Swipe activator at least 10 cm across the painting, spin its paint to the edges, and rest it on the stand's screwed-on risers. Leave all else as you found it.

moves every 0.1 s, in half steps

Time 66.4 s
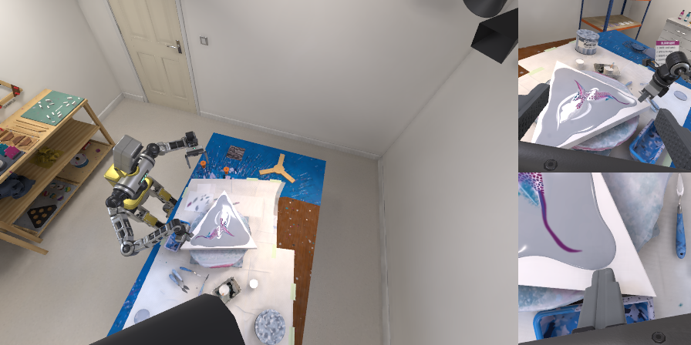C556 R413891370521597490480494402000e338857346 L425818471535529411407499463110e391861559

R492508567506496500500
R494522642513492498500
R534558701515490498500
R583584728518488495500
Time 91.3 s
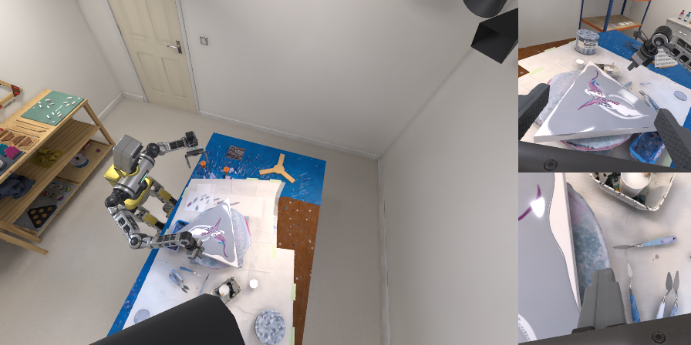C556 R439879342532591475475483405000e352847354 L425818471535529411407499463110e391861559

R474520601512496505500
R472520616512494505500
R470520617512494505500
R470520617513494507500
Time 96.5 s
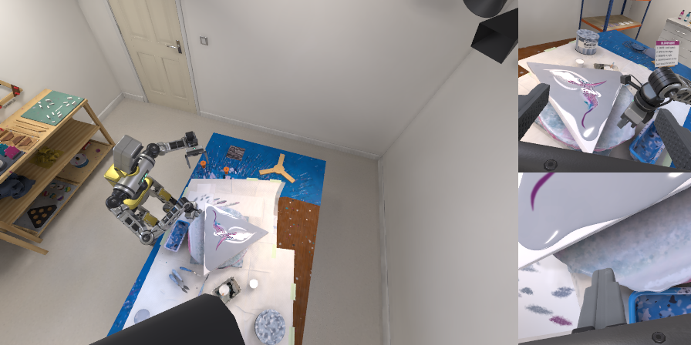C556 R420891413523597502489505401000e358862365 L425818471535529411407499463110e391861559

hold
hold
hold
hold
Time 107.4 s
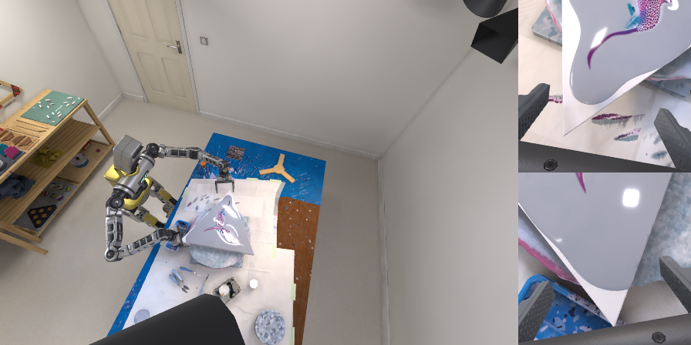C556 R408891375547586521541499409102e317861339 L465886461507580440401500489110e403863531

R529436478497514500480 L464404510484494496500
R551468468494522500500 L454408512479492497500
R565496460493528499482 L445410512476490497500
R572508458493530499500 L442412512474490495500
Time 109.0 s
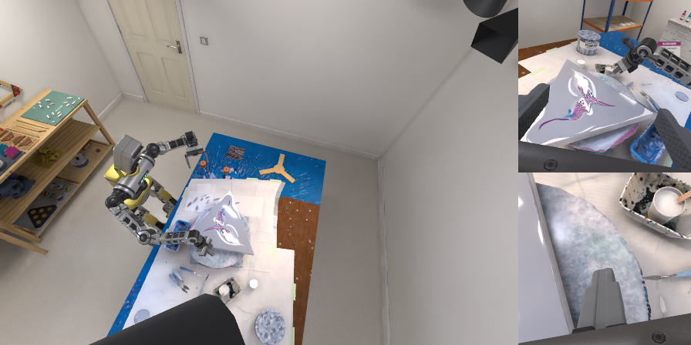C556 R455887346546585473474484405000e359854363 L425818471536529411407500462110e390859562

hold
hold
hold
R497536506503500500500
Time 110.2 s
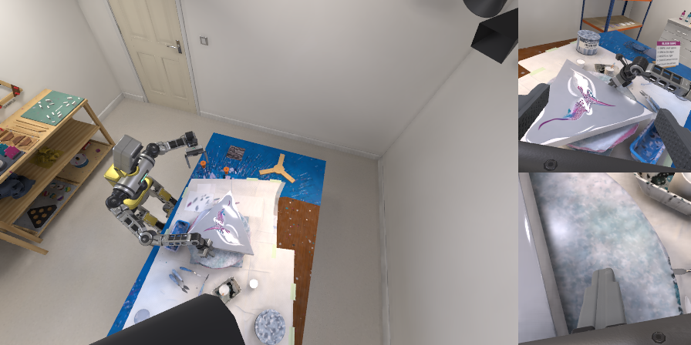C556 R454906349546585475475485404000e357863364 L425818471536529411407500462110e390859562

R407514544513502534500
R365518618523498549500
R364518696532492554500
R453516773536480528500
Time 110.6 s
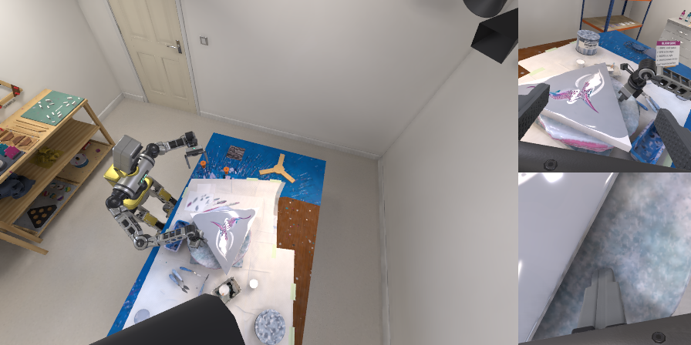C556 R430907373518598489480493402000e352866359 L425818471536529411407500462110e390859561

R559504809537474493500
R629454784531478469500e599490658
R648400725523488458500e588448658
R598362644514494467500
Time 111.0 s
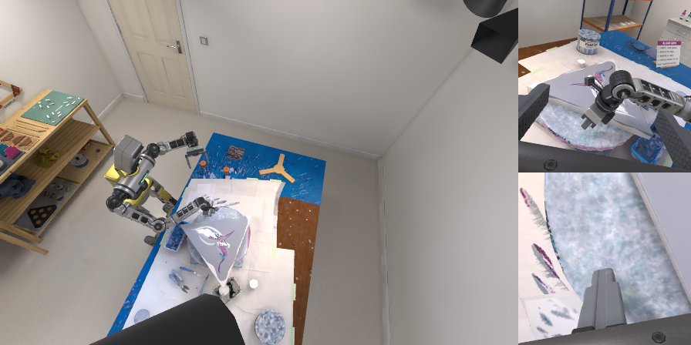C556 R451898431533593514496516401000e371863390 L426818471536529411407499462110e390859562

R531364570
R490416502500502497500
R470476459496502502500
R456510424495504506500
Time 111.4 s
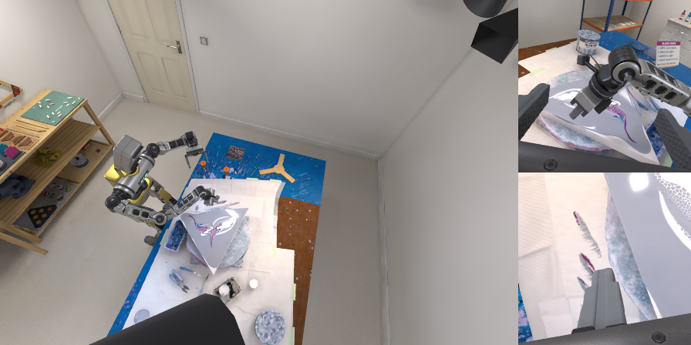C556 R452879435538591515496517402000e373854392 L425818471536529411407500462110e390859561

R444518404492506509500
R440520397490508507500
R438520396490506507500e456528424
R437520398490506510500
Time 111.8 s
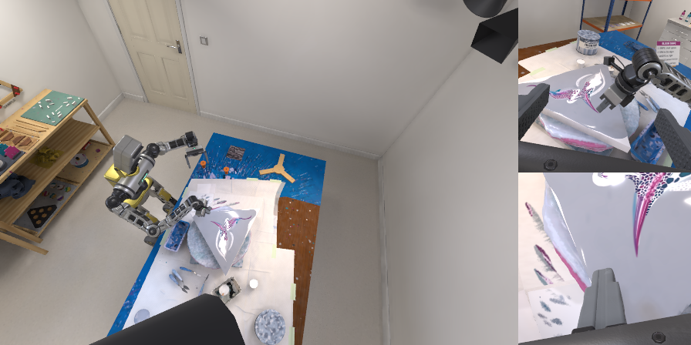C556 R439883414534594507491510401000e365860374 L425818471536529411407500462110e390859561

R437520398490508510500
R438520396489508509500
R438520396489506509500
R437520398490506510500
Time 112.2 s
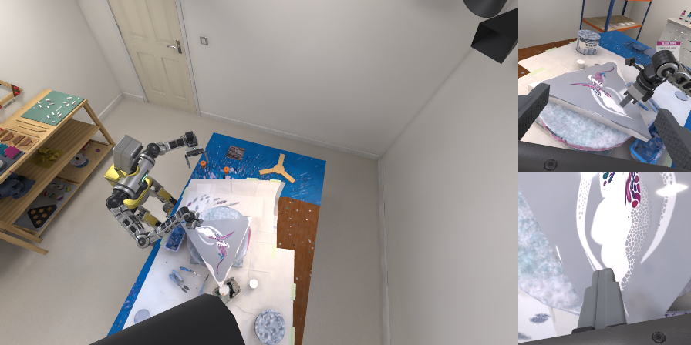C556 R425888391528596498485502401000e353863359 L425818471536529411407500462110e390859562

R440518400492506509500
R449514414493506507500
R461510436492504506500
R479506467
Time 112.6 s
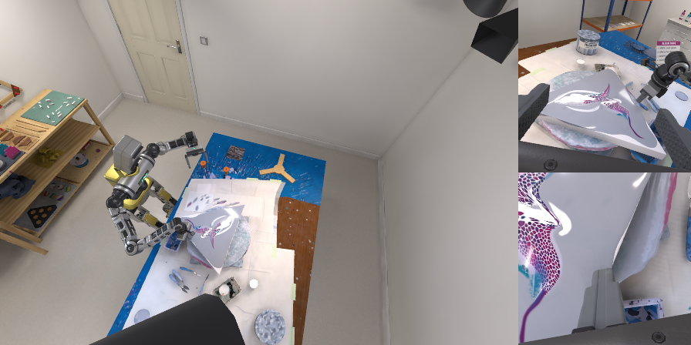C556 R414891372522597491481495402000e340863349 L425818471536529411407500462110e390859561

R494502489
hold
hold
hold
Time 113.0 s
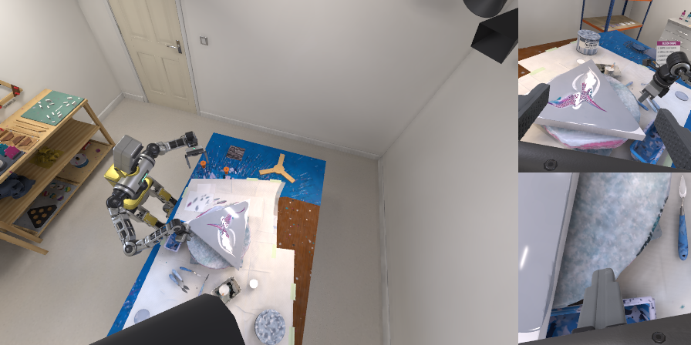C556 R413891371522597490481494402000e340863348 L425818471536529411407500462110e390859561

hold
hold
hold
hold
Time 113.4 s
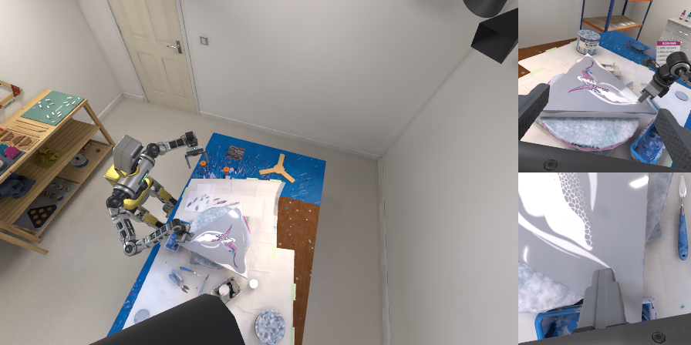C556 R413891371522597490481494402000e340863349 L425818471536529411407500462110e390859561

hold
hold
hold
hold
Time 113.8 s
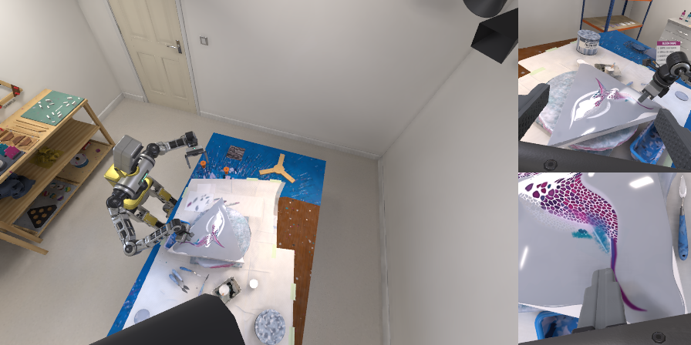C556 R413891371522597490481494402000e340863349 L425818471536529411407500462110e390859561

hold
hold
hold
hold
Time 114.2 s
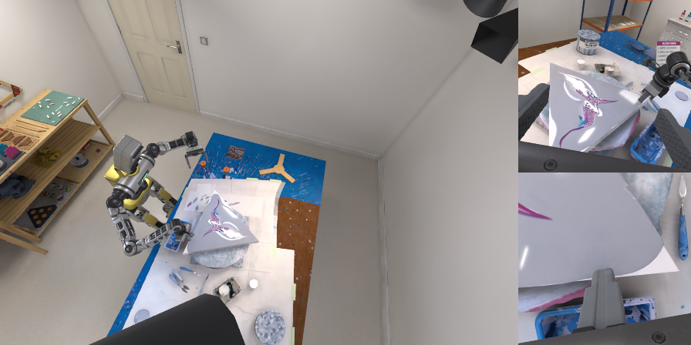C556 R413891371522597490481494402000e340863349 L425818471536529411407500462110e390859561

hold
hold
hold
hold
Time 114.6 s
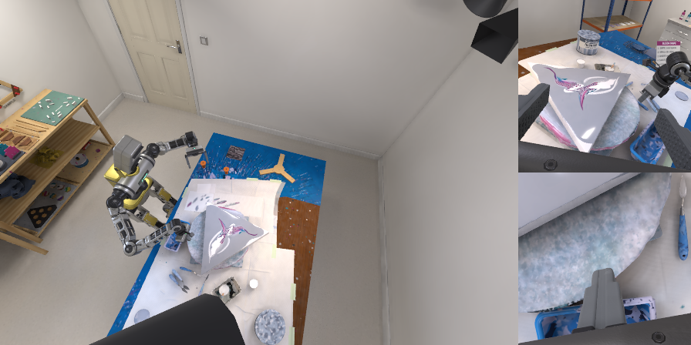C556 R413891371522597490481494402000e340863349 L425818471536529411407500462110e390859561

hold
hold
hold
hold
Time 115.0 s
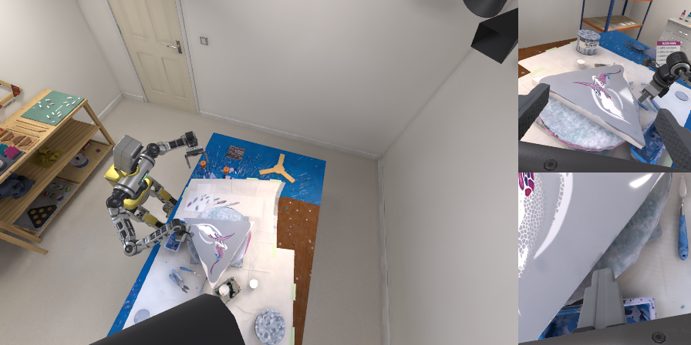C556 R413891371522597490481494402000e340863349 L425818471536529411407500462110e390859561

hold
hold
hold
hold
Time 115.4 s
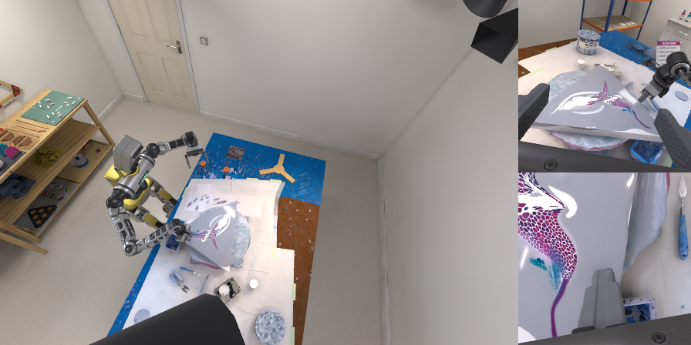C556 R413891371522597490481494402000e340863349 L425818471536529411407500462110e390859561

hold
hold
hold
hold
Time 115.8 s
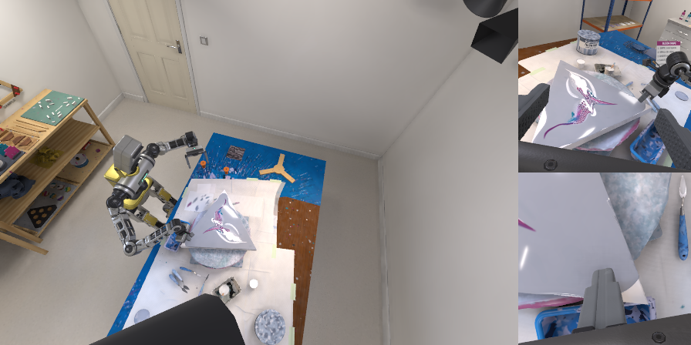C556 R413891371522597490481494402000e340863349 L425818471536529411407500462110e390859561

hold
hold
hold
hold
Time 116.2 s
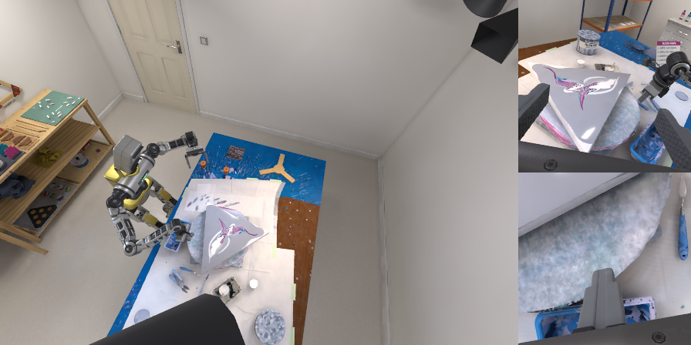C556 R413891371522597490481494402000e340863349 L425818471536529411407500462110e390859561

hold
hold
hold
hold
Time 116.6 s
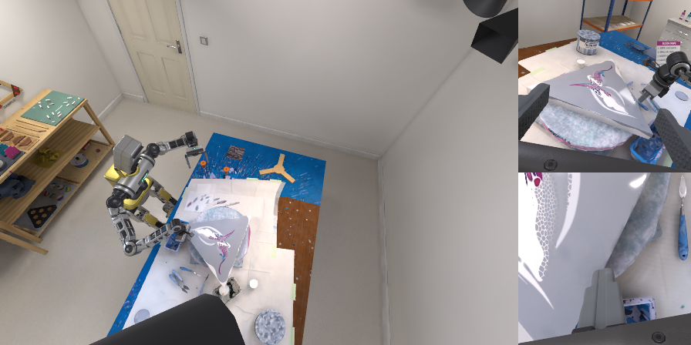C556 R413891371522597490481494402000e340863349 L425818471536529411407500462110e390859561

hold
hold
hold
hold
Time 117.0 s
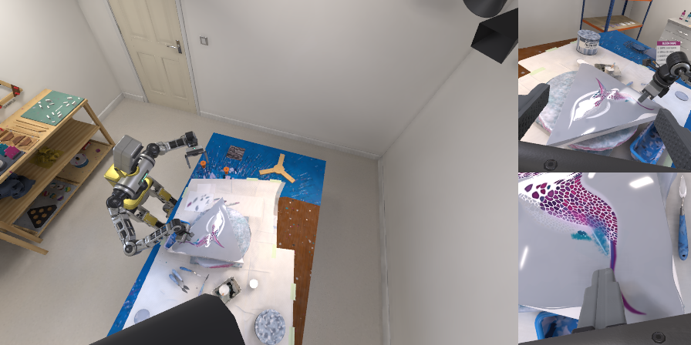C556 R413891371522597490481494402000e340863349 L425818471536529411407500462110e390859561

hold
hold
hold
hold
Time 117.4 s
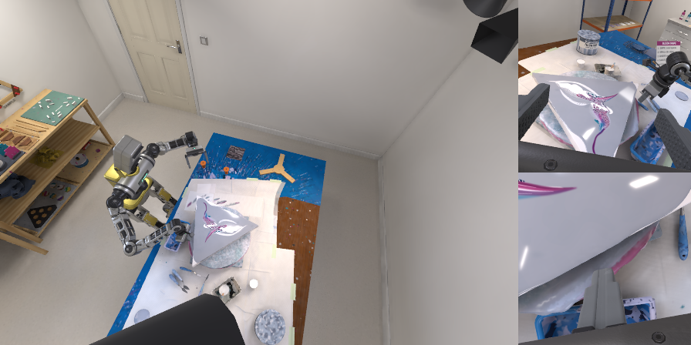C556 R413891371522597490481494402000e340863349 L425818471536529411407500462110e390859561

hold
R492508564506498500500
R492522635511494500500e535514530
R529558694514490500500e573530571
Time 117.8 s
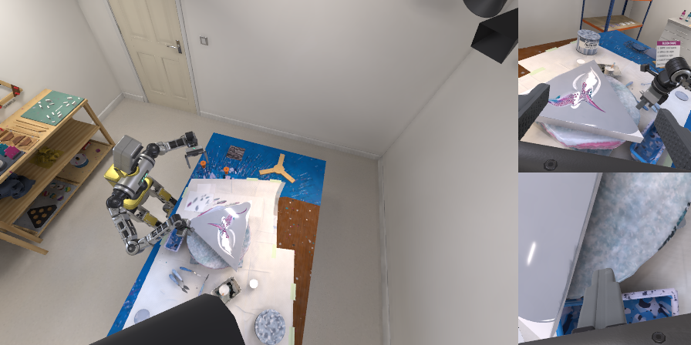C556 R412893385522597495483498401000e343865352 L425818471536529411407500462110e390859562

R577584722517488497500
R621570695516490485500
R651536649512492473500
R656514602507496466500
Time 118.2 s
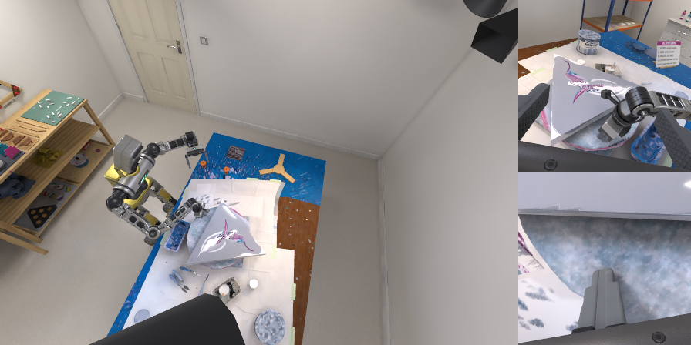C556 R437907426532595507491510401000e364870379 L425818471536529411407500462110e389859562

R641506557503500462500
R615506523500502462500
R593506502499502469500
R573508495499502477500
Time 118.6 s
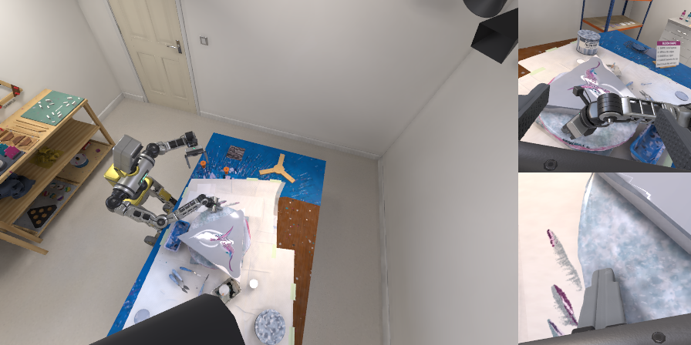C556 R463906435556583507494513401000e371867394 L425818471536529411407500462110e389859562

R556508490499504483500
R538508489498502487500
R527508489500502492500
R517508491
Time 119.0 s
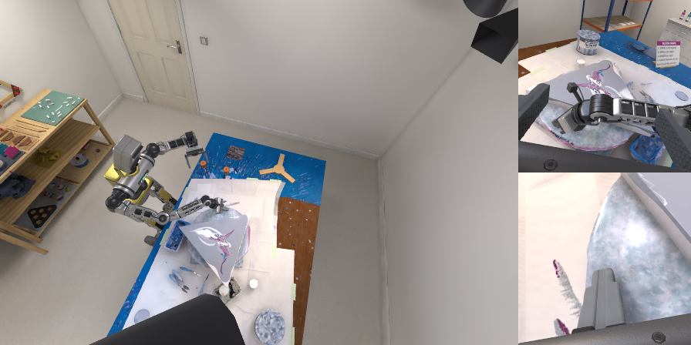C556 R472906433565576506494513401000e372865399 L425818471536529411407500462110e389859562

R507508493499500499500
hold
hold
hold
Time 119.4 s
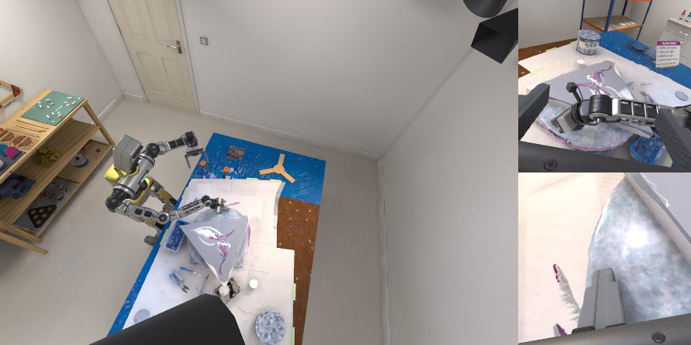C556 R473906433566575506494513401000e372865399 L425818471536529411407500462110e389859562

R498496493500502503500
R493486490500500506500
R469484477502498515500
R444492464502496527500
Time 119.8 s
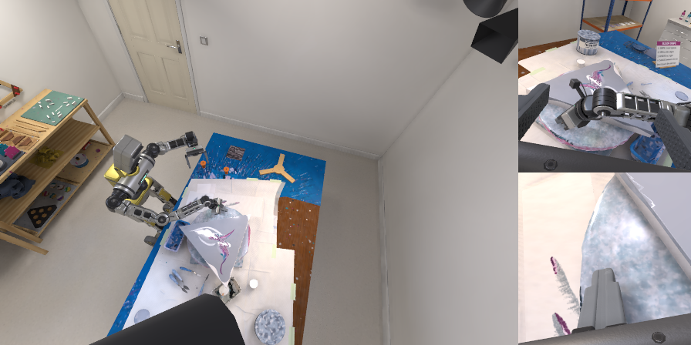C556 R468904430559580507494513401000e372865396 L425818471536529411407500462110e389859562

R432500456503496532500
R431504457504496534500
R441510464502496530500
R455516472502496521500
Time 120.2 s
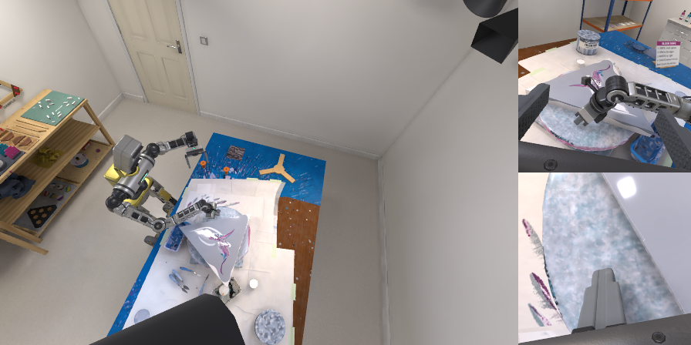C556 R455905422540591510494514401000e369865386 L425818471536529411407500462110e389859562

R477520484500498511500
R496518493
R518510501501500496500
R535510503501502490500
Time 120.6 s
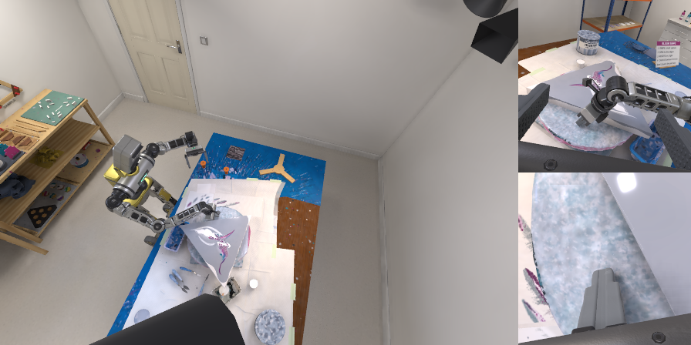C556 R456907422540591512494515401000e368865385 L425818471536529411407500462110e389859562

R544510500500502486500
R544510497498502487500
R544510494498502487500
R541510491498502487500
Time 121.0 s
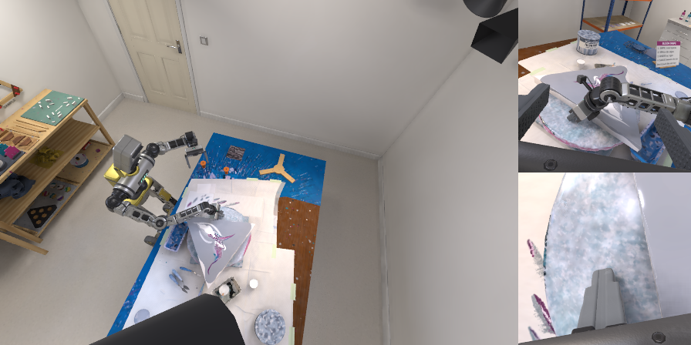C556 R465906422550586511495515401000e370864390 L425818472536529411407500462110e389859562

R525510491498502493500
R498510493499502501500
R450512495499500518500
R399514485498498534500
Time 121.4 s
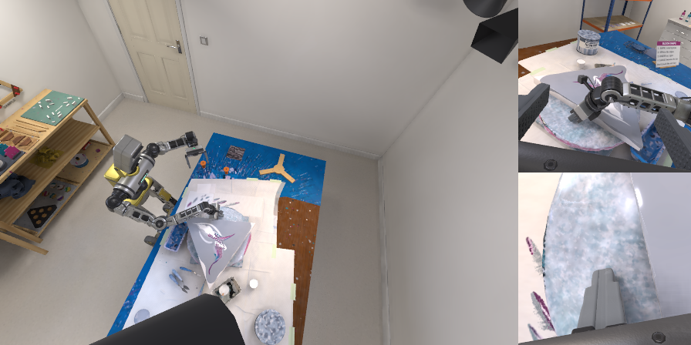C556 R460906422545589511494515401000e370864389 L425818472536529411407500462110e389859562

R341518433495502553500e454526411
R310518367487508561500
R364516267473518541500
R448508192464524510500
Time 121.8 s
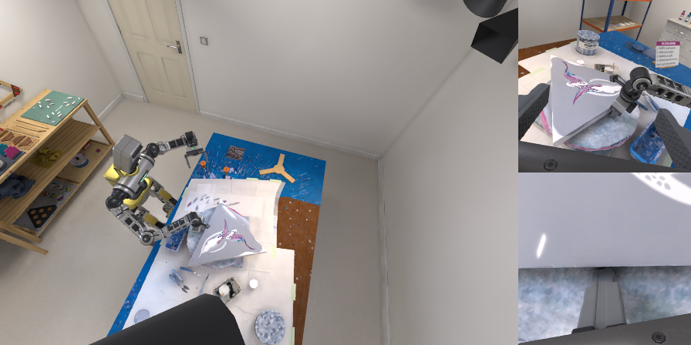C556 R430907386517599496483499401000e357866366 L425818472536529411407500463110e389859562

R527462186461522483500
R568408227462514470500
R552366321475506474500
R511362415488502489500
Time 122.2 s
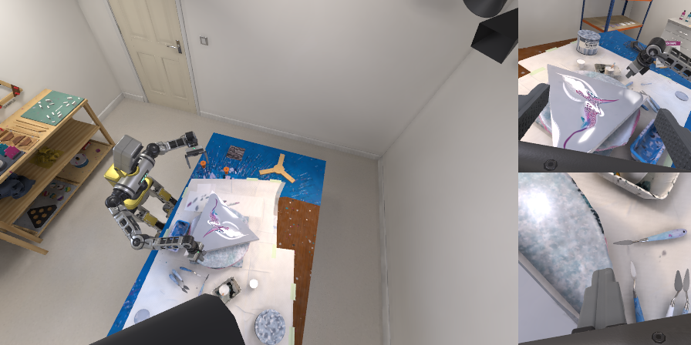C556 R439887337530592474473482405000e352853355 L425818471536529411407500462110e389859562

R491408492497500497500
R485472543503498500500
R482510578509496503500
R477518604510494504500
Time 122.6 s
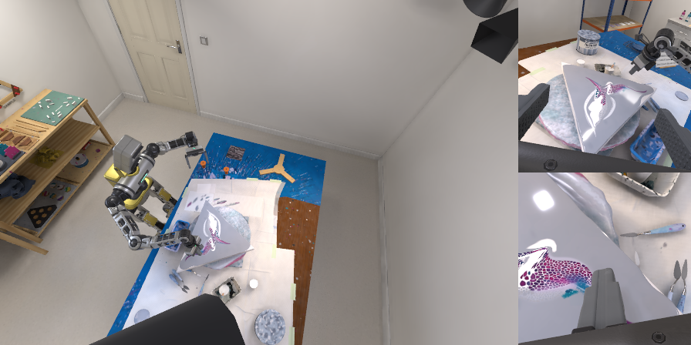C556 R435881348530593478475485404000e350850353 L425818471536529411407500462110e389859562

R474518616512494505500e500530506
R473520617512494505500
R473520617512492505500
R473520617514492505500
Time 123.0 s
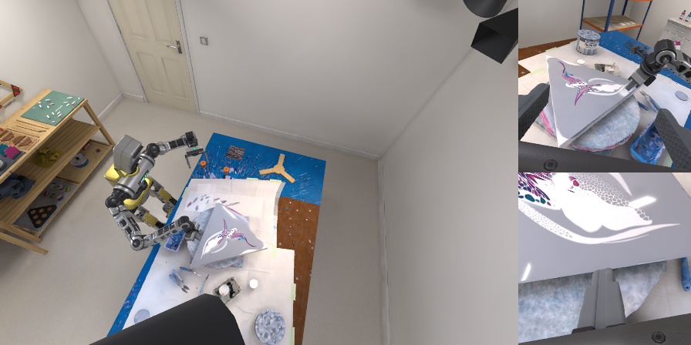C556 R429885374528595487481493402000e351856355 L425818471536529411407500462110e390859562

R474518616514494505500
R473518617512494505500
R473518617512492505500
R473520614512492505500
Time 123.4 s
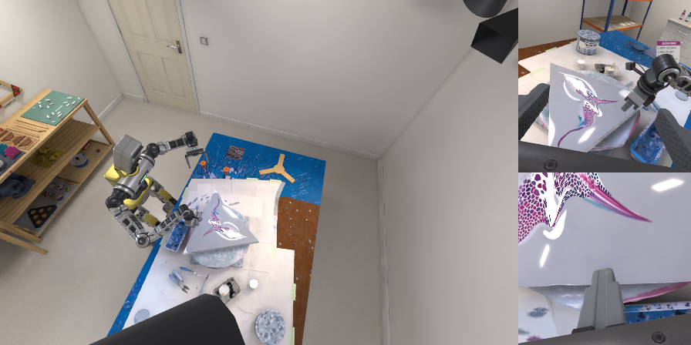C556 R423889400525597497486501401000e355861360 L425818471536529411407500462110e390859562

R476516596510494504500
R483512574510496504500
R490506543e509500511
R496502516
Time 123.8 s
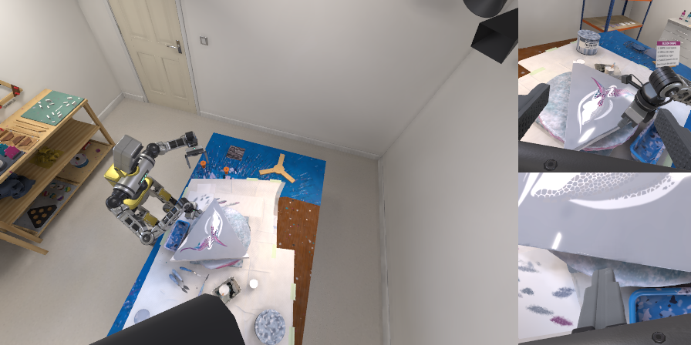C556 R420891413523597503488506401000e358863365 L425818471536529411407500462110e390859562

hold
hold
hold
hold
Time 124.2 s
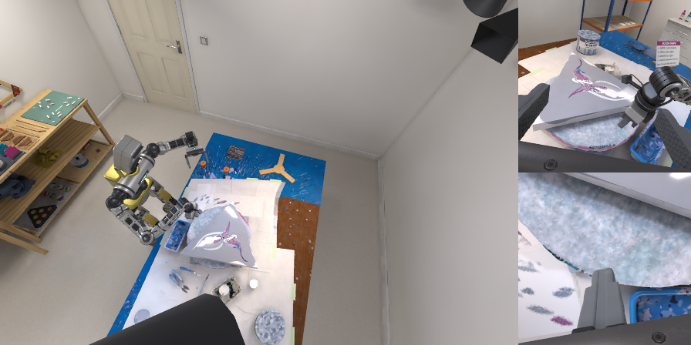C556 R420891413523597503488506401000e358863365 L425818471536529411407500462110e389859562

hold
hold
hold
hold
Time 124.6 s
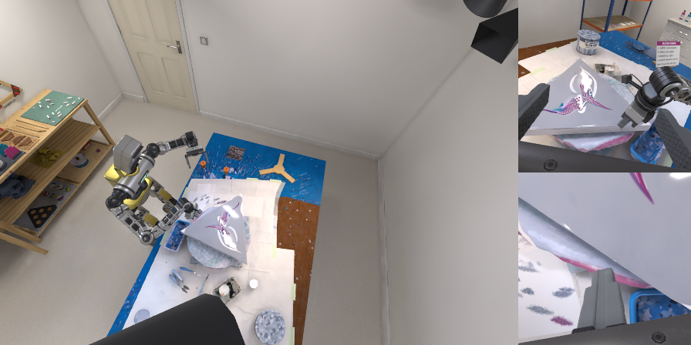C556 R420891413523597503488506401000e358863365 L425818471536529411407500462110e389859562

hold
hold
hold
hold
